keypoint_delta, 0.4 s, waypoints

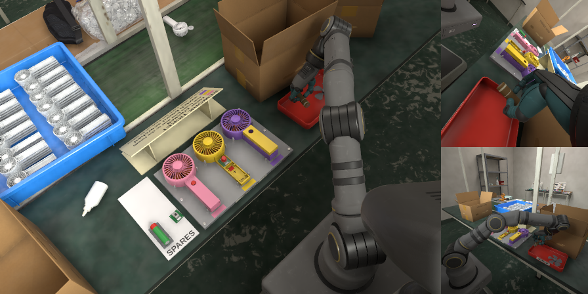R 155 854 734, 0 100 -1, -86 -1 -51, 7, tips 15 25 91, 15 51 91, 5 37 53. Base. Camera 922, -8 83 56, 100 10 0

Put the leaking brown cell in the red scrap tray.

R513555513495500499506500506t500513493i502489494m500500500 B500500500
